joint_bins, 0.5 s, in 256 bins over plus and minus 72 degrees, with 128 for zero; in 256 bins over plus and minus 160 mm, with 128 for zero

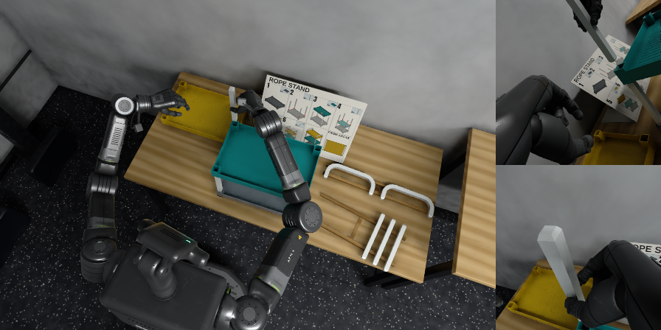R joints 93 14 -54 68 66 -60 61, 695 53 396, 1 71 -70, 100 2 3, 4, tips 15 32 124, 16 58 125, 6 44 63, -10 42 56, -22 41 51. L joints 64 35 -14 75 86 -73 -42, 661 252 305, 32 -39 -86, -52 69 -51, 12, tips 15 -28 124, 15 -66 125, 6 -44 74, -10 -40 66, -22 -39 60. Torso joints 167. Base. Camera 53 -228 1437, 39 14 -91, 33 -94 0

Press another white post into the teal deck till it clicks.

128 127 127 127 129 128 128 0 128 128 128 128 128 128 128 128 128 128 128 128 128 128 128 128 128 128 128 128 128 128 31 128 128 128 128 128 128 128 128 128 128 128 128 128 128 128 128 128 128 128
